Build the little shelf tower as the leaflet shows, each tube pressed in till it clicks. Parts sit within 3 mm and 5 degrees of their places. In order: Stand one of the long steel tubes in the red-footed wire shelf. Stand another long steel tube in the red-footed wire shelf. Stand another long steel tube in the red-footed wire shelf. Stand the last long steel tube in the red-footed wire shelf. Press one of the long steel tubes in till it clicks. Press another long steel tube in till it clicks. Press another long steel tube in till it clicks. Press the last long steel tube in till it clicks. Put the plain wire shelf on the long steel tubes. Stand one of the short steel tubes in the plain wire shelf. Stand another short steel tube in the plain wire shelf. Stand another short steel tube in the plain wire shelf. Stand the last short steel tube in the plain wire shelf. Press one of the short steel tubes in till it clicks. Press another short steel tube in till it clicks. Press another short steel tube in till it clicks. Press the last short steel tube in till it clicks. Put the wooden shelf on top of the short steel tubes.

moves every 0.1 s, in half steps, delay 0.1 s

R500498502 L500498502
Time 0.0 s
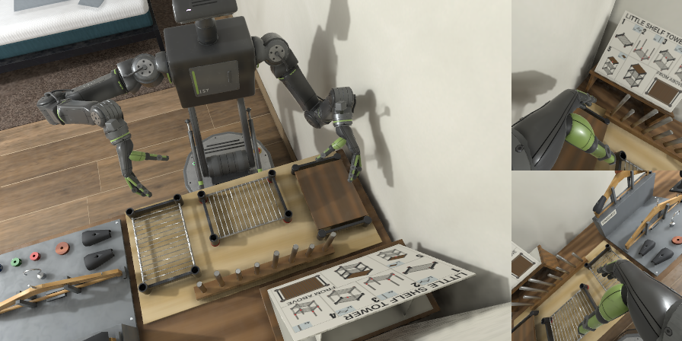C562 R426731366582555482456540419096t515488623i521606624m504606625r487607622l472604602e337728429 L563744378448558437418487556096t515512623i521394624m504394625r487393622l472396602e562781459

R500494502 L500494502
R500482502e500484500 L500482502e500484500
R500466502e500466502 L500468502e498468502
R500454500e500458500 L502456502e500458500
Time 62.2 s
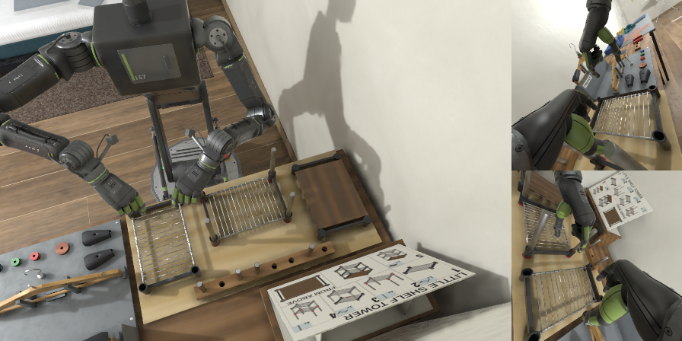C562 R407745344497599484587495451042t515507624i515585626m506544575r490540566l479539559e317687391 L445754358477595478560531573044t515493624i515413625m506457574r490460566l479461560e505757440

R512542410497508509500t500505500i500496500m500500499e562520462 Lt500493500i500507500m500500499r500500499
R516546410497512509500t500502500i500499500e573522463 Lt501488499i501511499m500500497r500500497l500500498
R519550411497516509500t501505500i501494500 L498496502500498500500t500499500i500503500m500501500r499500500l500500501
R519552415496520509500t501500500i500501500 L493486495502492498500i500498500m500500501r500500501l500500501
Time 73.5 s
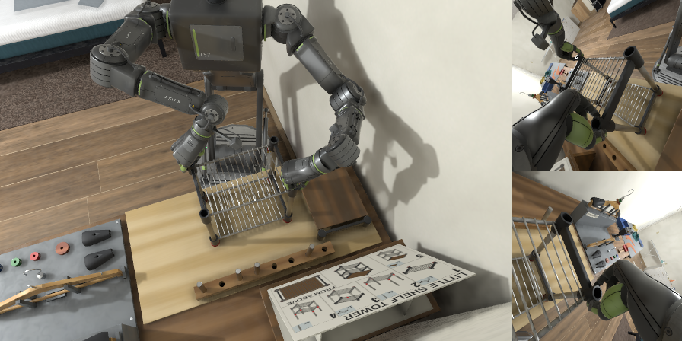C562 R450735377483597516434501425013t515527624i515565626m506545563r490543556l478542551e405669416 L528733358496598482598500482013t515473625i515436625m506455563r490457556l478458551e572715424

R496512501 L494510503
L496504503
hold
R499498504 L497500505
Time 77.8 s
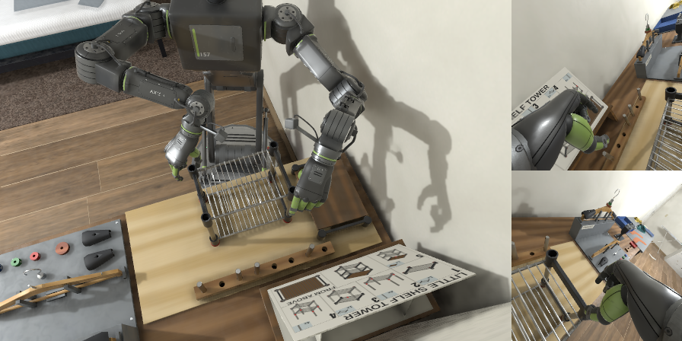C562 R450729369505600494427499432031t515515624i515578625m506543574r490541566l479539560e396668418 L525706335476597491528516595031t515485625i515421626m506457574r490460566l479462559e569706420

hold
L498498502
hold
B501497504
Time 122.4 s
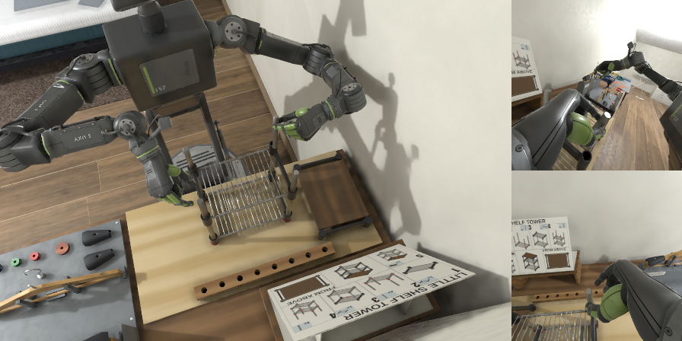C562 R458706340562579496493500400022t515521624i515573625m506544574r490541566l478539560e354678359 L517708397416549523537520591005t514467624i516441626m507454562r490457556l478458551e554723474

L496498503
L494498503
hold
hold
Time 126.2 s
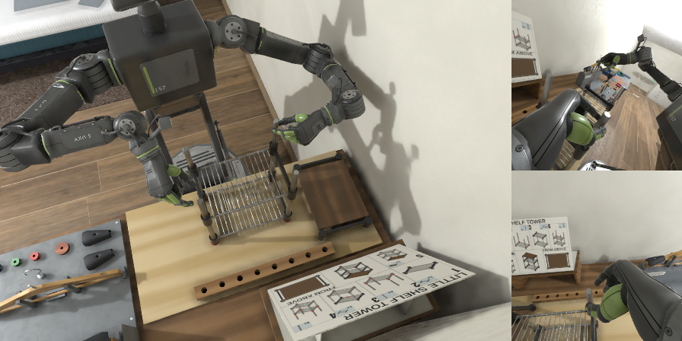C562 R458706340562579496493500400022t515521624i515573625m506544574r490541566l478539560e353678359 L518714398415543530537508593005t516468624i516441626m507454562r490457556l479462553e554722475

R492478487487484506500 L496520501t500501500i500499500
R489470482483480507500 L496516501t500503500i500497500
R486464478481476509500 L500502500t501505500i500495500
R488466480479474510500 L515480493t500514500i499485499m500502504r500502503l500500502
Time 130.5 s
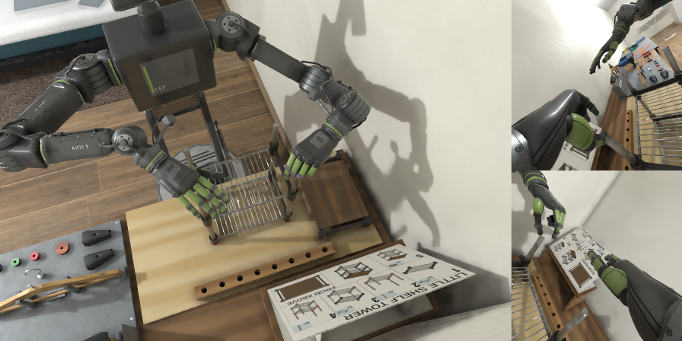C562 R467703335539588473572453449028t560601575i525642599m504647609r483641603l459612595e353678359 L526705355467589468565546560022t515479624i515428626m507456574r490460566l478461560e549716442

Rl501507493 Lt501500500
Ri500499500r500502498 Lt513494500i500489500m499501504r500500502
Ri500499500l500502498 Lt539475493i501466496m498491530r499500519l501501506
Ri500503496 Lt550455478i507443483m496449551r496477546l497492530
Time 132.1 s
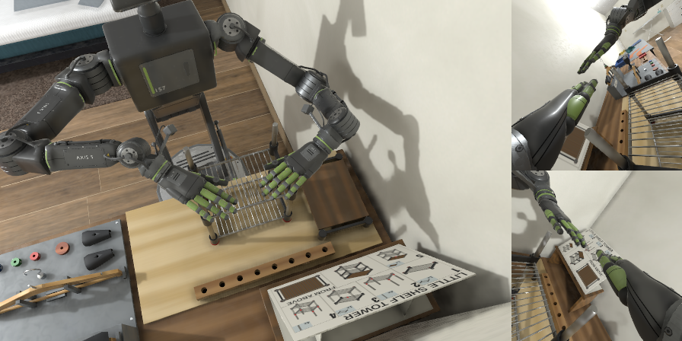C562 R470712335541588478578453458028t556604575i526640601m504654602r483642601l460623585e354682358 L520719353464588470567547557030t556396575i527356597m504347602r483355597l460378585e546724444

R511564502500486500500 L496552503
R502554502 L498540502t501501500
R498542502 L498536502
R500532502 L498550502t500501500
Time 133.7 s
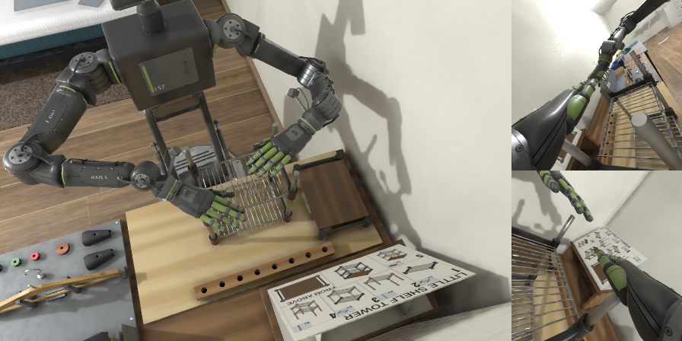C562 R472732336541589482583455466028t556604575i526640601m504654602r483642601l460622585e356693357 L512721374465588469567547558029t556396574i527356597m504347602r483355597l460378585e550728464

R492436532499492496500 L475506588500498502500e509482596
R476454571499484496500 L478518569
R470476593500478498500 L483528544
R469492597500476500500 L491534516
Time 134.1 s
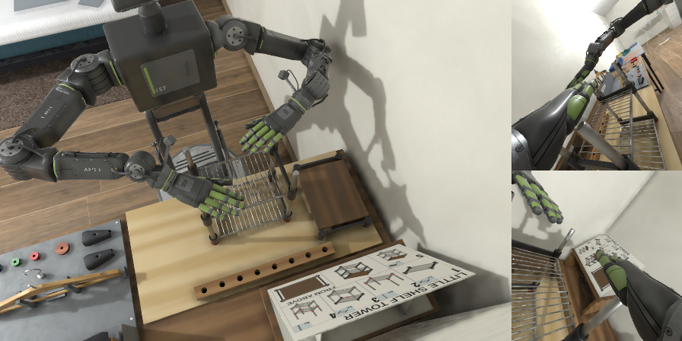C562 R471721346545588486584453473028t556604575i526640601m504654602r483642601l460622585e351686359 L506724392465588468566548559029t556396574i527356597m504347602r483355597l460378585e552725488

R471500597500476500500 L496536501
R471502597500476500500e470496514 L500534498
R471502599500476500500e472492513 L500534500
R474504594500478500500e479498510 L499542504
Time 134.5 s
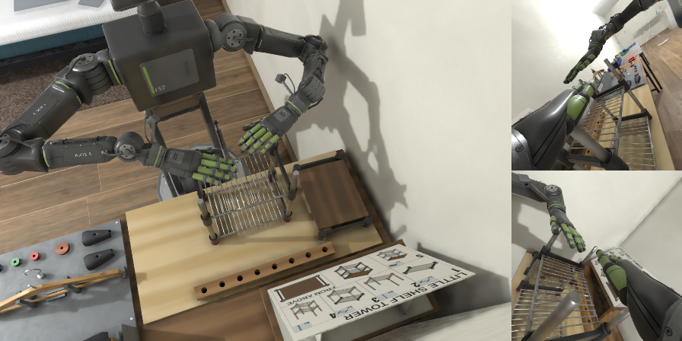C562 R464721367547588494588453489028t556604575i526640601m504654602r483642601l460622585e344685362 L506730393465588468566548559029t556396574i527356597m504347602r483355597l460378585e551726490

R482518568502484500500e489510506 L498544502
R494532534502490500500e494520501
R511492480500504502500e502494498 L503500495498500502500
hold
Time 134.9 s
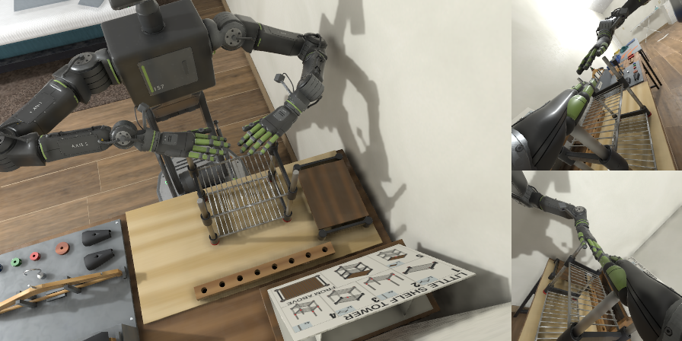C562 R460725380547588498588453497028t556604575i526640601m504654602r483642601l460622585e343687363 L506731394468590469567545559029t556396574i527356597m504347602r483355597l460378585e552725489

hold
L496502503
hold
L498500500
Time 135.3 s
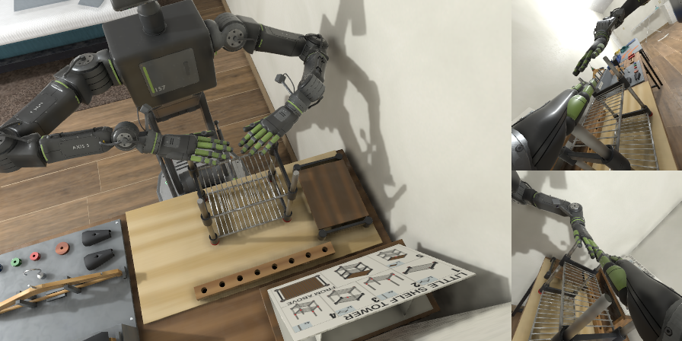C562 R461722376547588497588453495028t556604575i526640601m504654602r483642601l460622585e343685363 L506730393468589467566546559029t556396574i527356597m504347602r483355597l460378585e551725490

hold
L498498502
R496510511500498498500 L499492504501500504500
R493526528500494498500 L497480505501502506500
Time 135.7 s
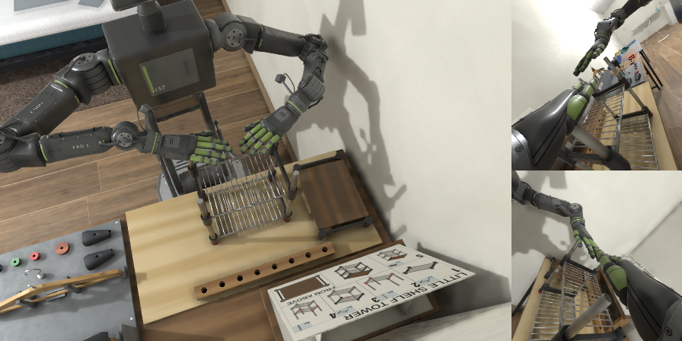C562 R461722376547588497588453495028t556604575i526640601m504654602r483642601l460622585e343686363 L506730393467588467566547559029t556396574i527356597m504347602r483355597l460378585e551725490

R493536528500494500500 L497478505501502504500
R496536513 L496488503500500502500
R499536504
R498534500
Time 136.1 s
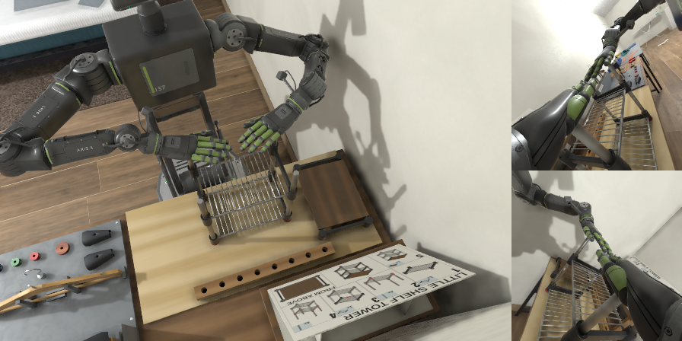C562 R461730380547588498588453498028t556604575i526640601m504654602r483642601l460622585e343693362 L506727393464588468565548559029t556396574i527356597m504347602r483355597l460378585e552725489

R498532500
R498544500502500502500
R498548500 L500498500
hold
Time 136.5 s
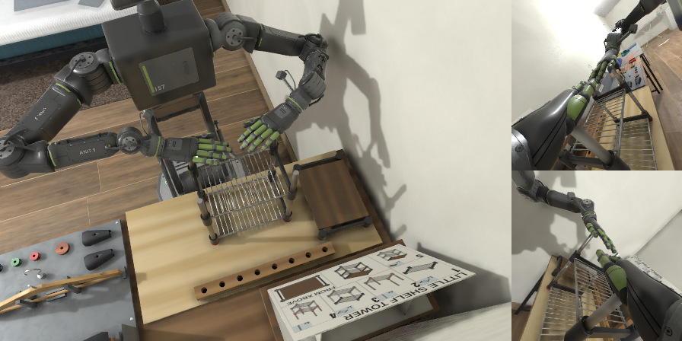C562 R461732380547588497588453499028t556604575i526640601m504654602r483642601l460622585e343694362 L506727394464588468565548559029t556396574i527356597m504347602r483355597l460378585e552725489

R501500496500500500500 L501502496
hold
hold
hold
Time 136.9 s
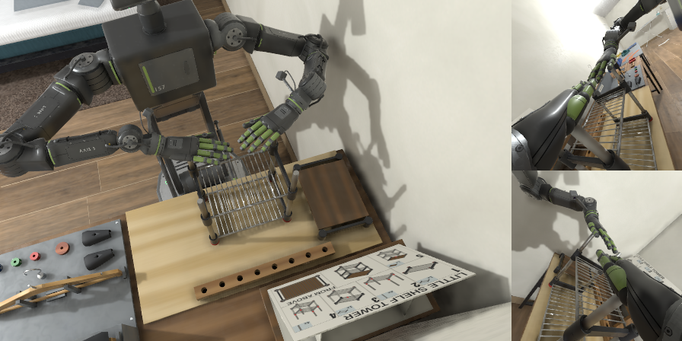C562 R461732380544590497590456500028t556604575i526640601m504654602r483642601l460622585e344692362 L506727393464588468565548559029t556396574i527356597m504347602r483355597l460378585e552725489

hold
R498500500
hold
R498498500
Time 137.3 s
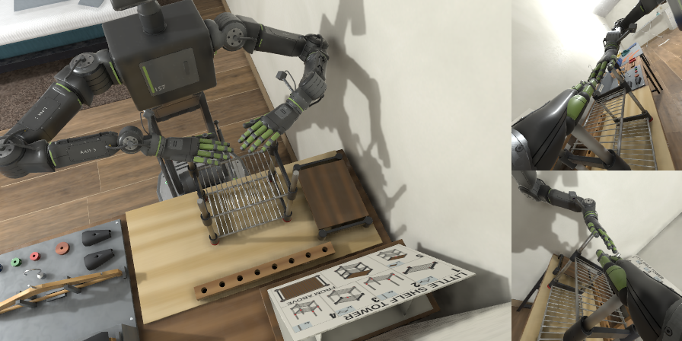C562 R461732380545589497589455500028t556604575i526640601m504654602r483642601l460622585e344692362 L506727393464588468565548559029t556396574i527356597m504347602r483355597l460378585e552725489

L496486499
L495466495500498500500
R498486502504502501500 L492452479502492500500
R496466503507508505500 L486446458504484497500
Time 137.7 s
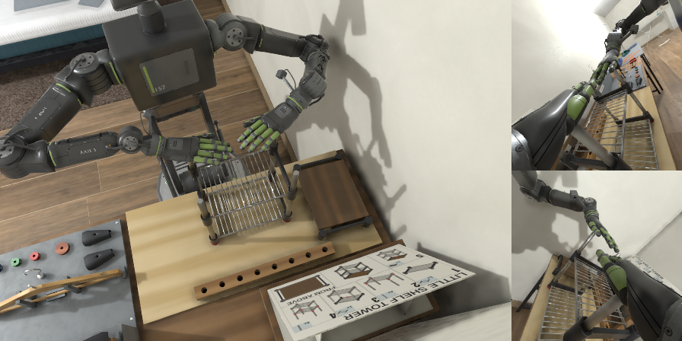C562 R461731380546589497589454500028t556604575i526640601m504654602r483642601l460622585e344693362 L506724393464588468565548559029t556396574i527356597m504347602r483355597l460378585e552724487

R497456505508512511500 L483448440504478497500
R497458509511516518500 L480452434502474498500
R498464511514520522500 L482460442502476498500
R498470511514520522500 L486470458502482498500
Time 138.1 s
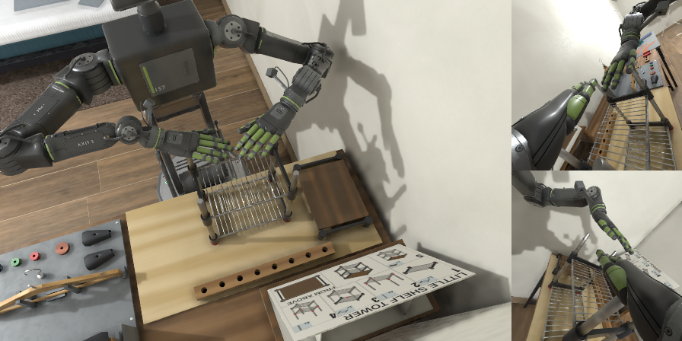C562 R461724381538593500592462489028t556604575i526640601m504654602r483642601l460622585e347685361 L503713381470589466556545570029t556396574i527356597m504347602r483355597l460378585e554721472

R497472509514520522500 L489482475500490500500
R497474509516522521500e535448500 L494490491
R500478510514520520500 L498496500
R499484508509514517500
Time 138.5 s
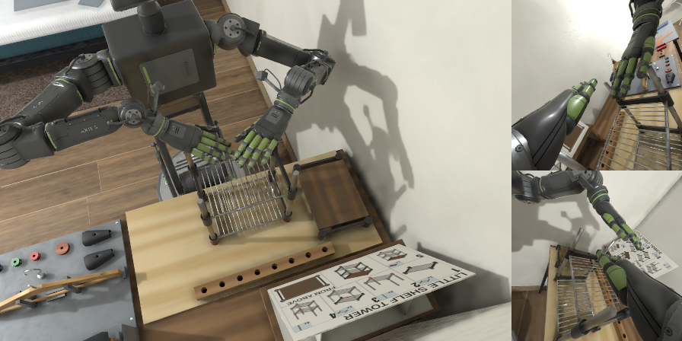C562 R460718383522597506594481470028t556604575i526640601m504654602r483642601l460622585e354674360 L501709374474590465550544575029t556396574i527356597m504347602r483355597l460378585e554720464

R499490504506508509500
R496496503
hold
R496498501500500500500
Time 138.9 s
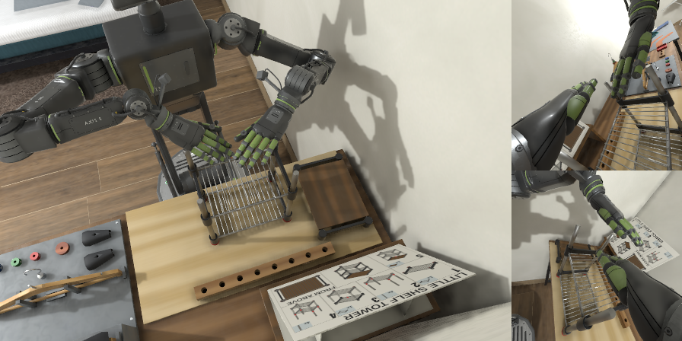C562 R460716384515598510592490463028t556604575i526640601m504654602r483642601l460622585e358669360 L502709374474590464550544575029t556396574i527356597m504347602r483355597l460378585e554720464

hold
Rr500501499
Rt504498501i500501499m500498502
R498498502t520479513i496492507m499477517r500488510l500498502
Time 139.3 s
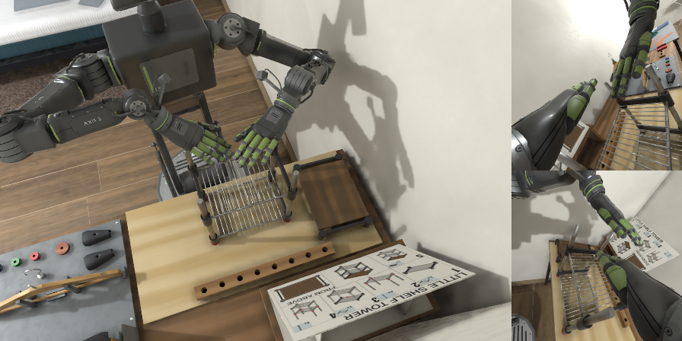C562 R460716384514598510592490463028t556604575i526640601m504654602r483642601l460622585e358669360 L501709374474590464550544575029t556396574i527356597m504347602r483355597l460378585e554720464

Rt520449532i492479517m499424520r502444520l503479515
Rt496421545i490469520m501398485r506407496l512437513
Rt452408539i493475514m503418456r507413455l518421482
Rt446431521m502463453r503453445l514441459
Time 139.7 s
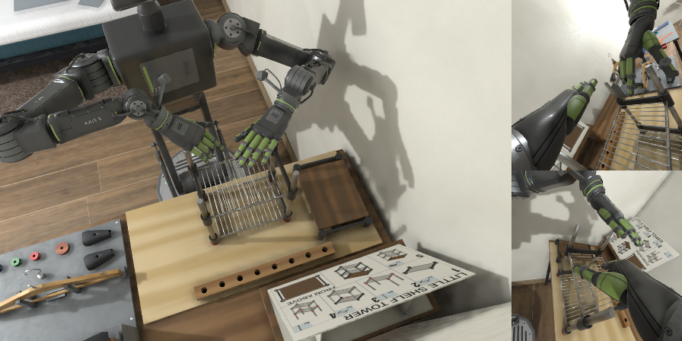C562 R460716384514598510592490463035t561530620i516609622m505551598r489551602l469561599e358669360 L501709374474590464550544575029t556396574i527356597m504347602r483355597l460378585e554720464

Rt456458503l509477461
Rr501500490l504498483
Rt490493498r500501497l502500495
Rl501501499 Lt504503502i499502503m500502502
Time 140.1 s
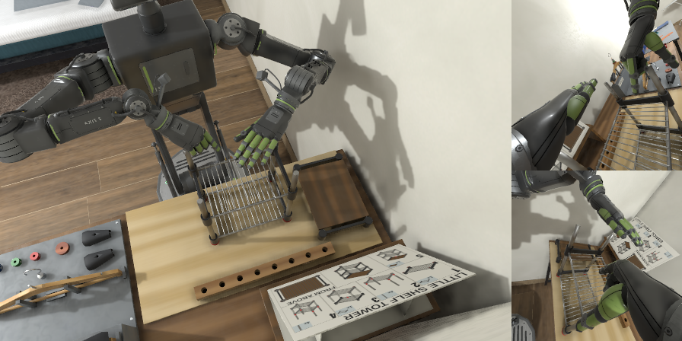C562 R460716384514598510592490463071t518489624i515606624m506544575r490540567l478538561e358669360 L501709374474590464550544575029t556396574i527356597m504347602r483355597l460378585e554720464

Rr500500499 Lt518518511i496511511m499521516r500511510l500502503
Lt521546529i491524521m499574521r502551523l502520515
Lt501574544i490531522m501602487r506592503l512563514
Lt460590541i493528516m503583457r507590463l518579483
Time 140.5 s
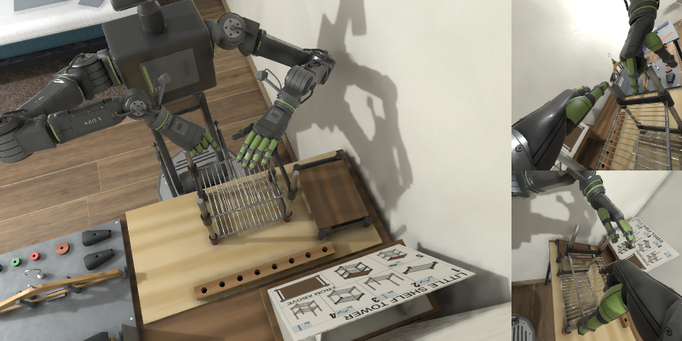C562 R460716384514598510592490463072t515488623i515606624m506544575r490540566l478539560e358669360 L501709374474590464550544575025t575423592i520372612m503394625r484386617l461389595e554720464

Lt444575523m502539456r505554447l515560463
Lt455547505m501508479l510523461
Lt478522497m500502493l505502482
Lt490508498m500501495l502500494
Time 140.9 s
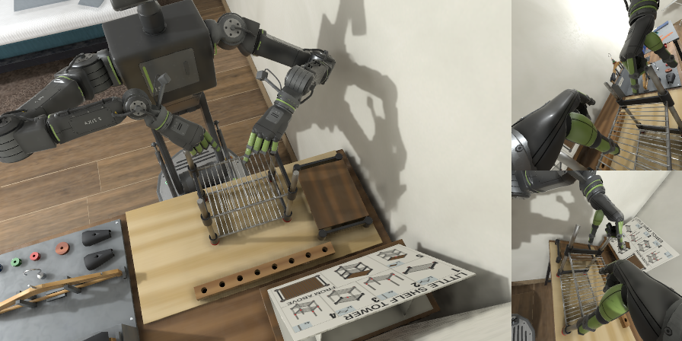C562 R460716384514598510592490463072t515488623i515606624m506544575r490540566l478539560e358669360 L501709374474590464550544575065t523507625i516398625m506456579r490460568l478461564e554720464

Lt494503499r500500499l501500498 B500500501
B500500504
B501499507
L498498502t499500500 B501499511
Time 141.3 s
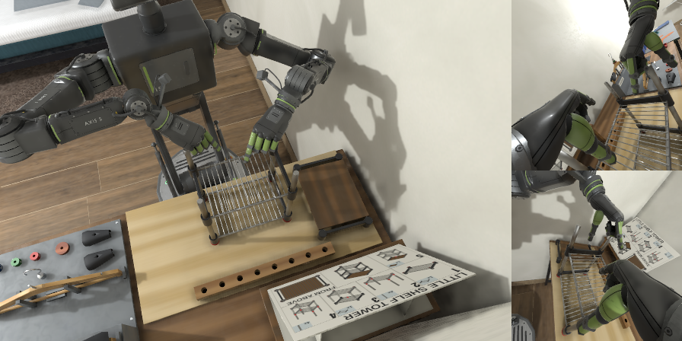C562 R460716384514598510593490464072t515488623i515606624m506544575r490540566l478539560e359669359 L502709375474590464549544575070t516512623i516398625m506457574r490460566l479461560e554720465

B501499514
B501499515
B502499515
B502499514
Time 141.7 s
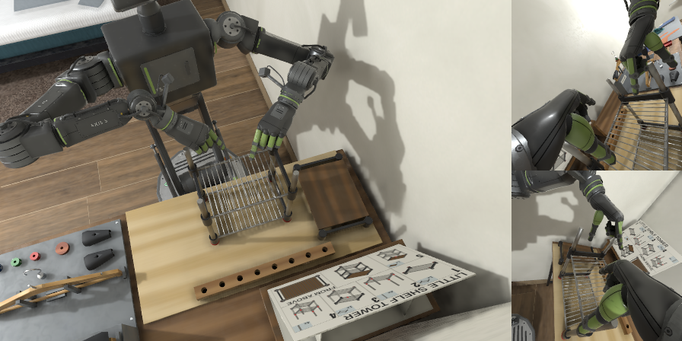C562 R463716385514598511594490468072t515488623i515606624m506544575r490540566l478539560e362669357 L506709377475590463546544577070t515512623i516398625m506457574r490460566l479461560e553720469

B501499511
B500499508
hold
B500500501
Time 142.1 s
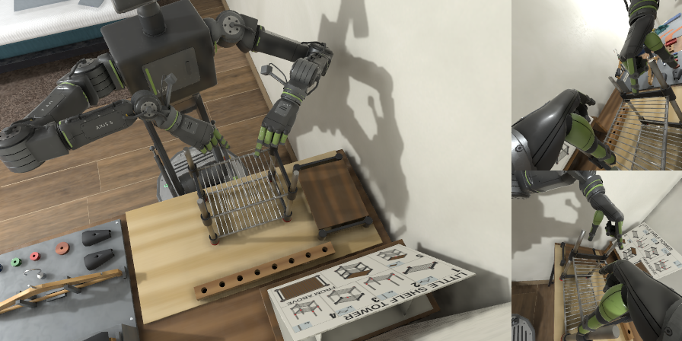C562 R466716386514598511595490471072t515488623i515606624m506544575r490540566l478539560e366669354 L508709379477590462543544578070t515512623i516398625m506457574r490460566l479461560e553720473

hold
B500500501
B500500502
B501500503
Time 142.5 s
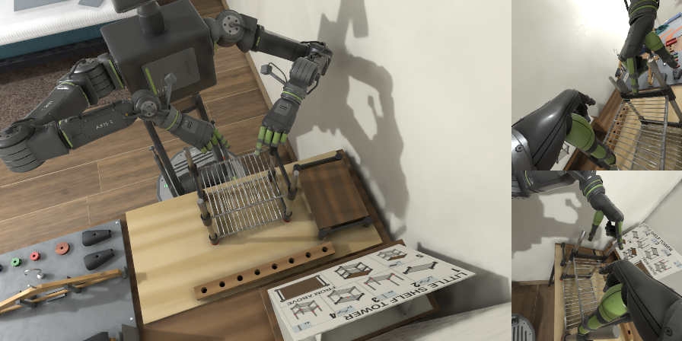C562 R466716386514598511595490471072t515488623i515606624m506544575r490540566l478539560e366669354 L508709379477590462543544579070t515512623i516398625m506457574r490460566l479461560e553720473

B501500503
B500500504
B500500504
B500499504
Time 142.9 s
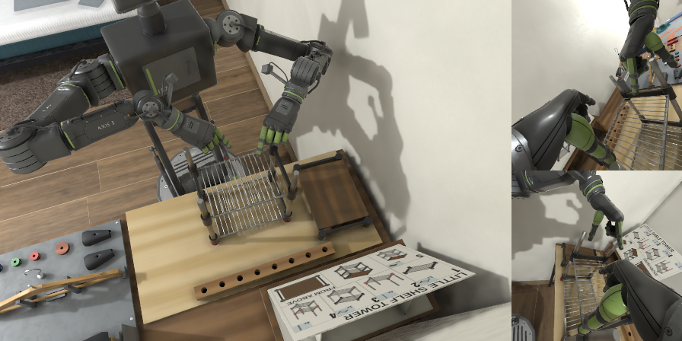C562 R467716386513598511595490472072t515488623i515606624m506544575r490540566l478539560e368669353 L509709380477590462542544579070t515512623i516398625m506457574r490460566l479461560e553720475

B501499505
B501499506
B501500506
B500500506
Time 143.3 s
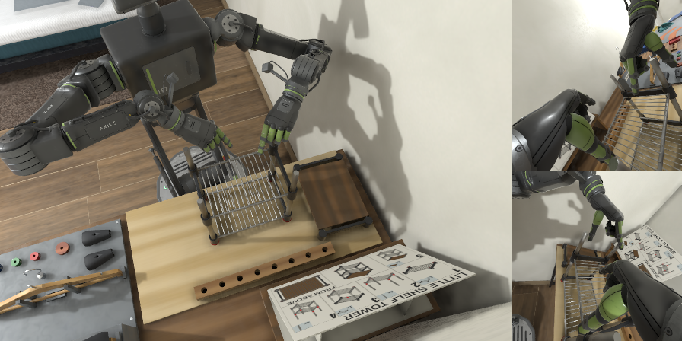C562 R468716386513598512596490474072t515488623i515606624m506544575r490540566l478539560e369669351 L510709381478590462541544580070t515512623i516398625m506457574r490460566l479461560e552720476

B500500507
B500499507
B501499508
B501499508
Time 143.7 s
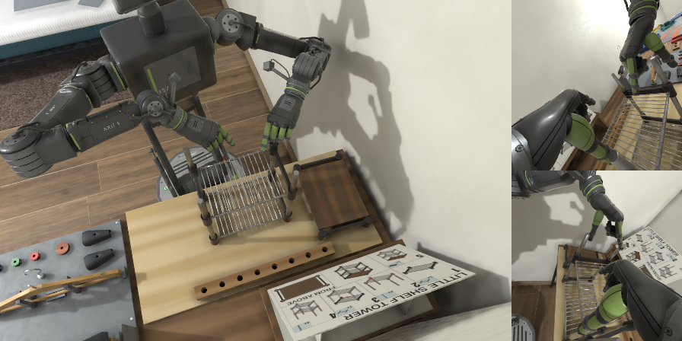C562 R469716387513598512596490475072t515488623i515606624m506544575r490540566l478539560e371669350 L512709383479590461540544580069t515512623i516398625m506457574r490460566l479461560e552720478

B501500508
B501500508
B501499508
B500499509
